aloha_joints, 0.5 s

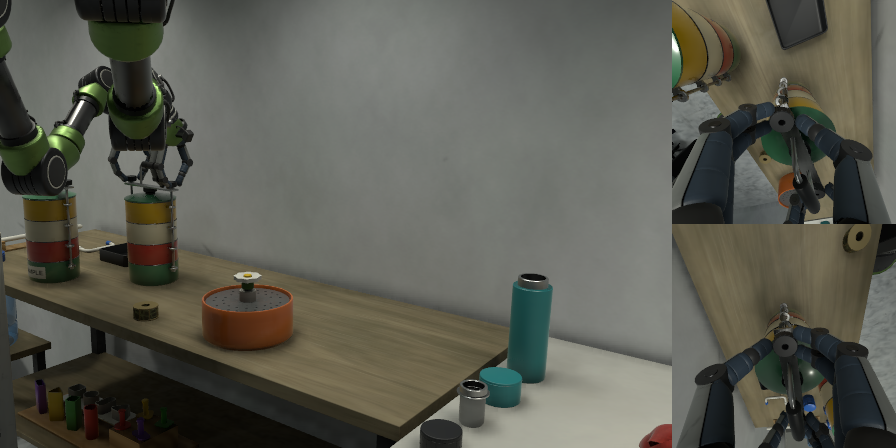R joints -50 49 58 -30 -81 -131, 571 272 1064, -1 -1 -100, -100 2 1, 23, tips 0 -21 145, 12 18 147, -12 18 146. L joints 28 23 104 32 -99 139, 567 419 1064, -1 0 -100, 90 -43 -1, 24, tips 0 22 145, 12 -19 147, -12 -20 147. Torso joints 705. Base. Camera -538 -1051 1322, 79 58 -21, 60 -80 2
[0.493, 0.401, 1.809, 0.550, -1.730, 2.431, 0.19, 0.000, 0.022, 0.145, 0.012, -0.019, 0.147, -0.012, -0.020, 0.147, -0.866, 0.854, 1.004, -0.529, -1.406, -2.288, 0.18, 0.000, -0.021, 0.145, 0.012, 0.018, 0.147, -0.012, 0.018, 0.146, 0.705, 0.000, 0.000, 0.000]

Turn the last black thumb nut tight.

[0.422, 0.345, 1.897, 0.165, -1.558, 2.941, 0.13, 0.000, 0.017, 0.145, 0.012, -0.018, 0.146, -0.012, -0.015, 0.147, -0.813, 0.776, 1.149, -0.160, -1.243, -2.915, 0.03, 0.000, -0.013, 0.142, 0.012, 0.010, 0.144, -0.012, 0.012, 0.145, 0.705, 0.000, 0.000, 0.000]
